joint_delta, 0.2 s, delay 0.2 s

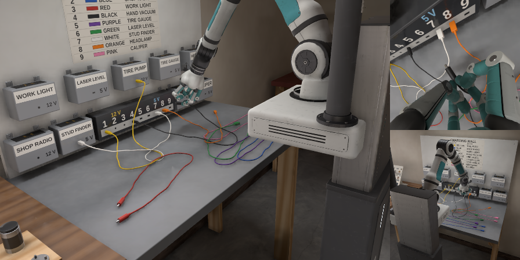R joints 11 27 116 -137 -18 -62, 633 -51 132, 43 13 -89, -87 -19 -45, 15, tips 0 28 100, 25 -9 109, 8 2 139, -9 4 141, -25 -9 108. Torso joints 752. Base. Camera -268 949 526, 60 -71 -36, -77 -63 -5

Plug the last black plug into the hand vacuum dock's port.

R503499501505498493486t500500500i500500500m492500497r509498496l500500500 B514532499
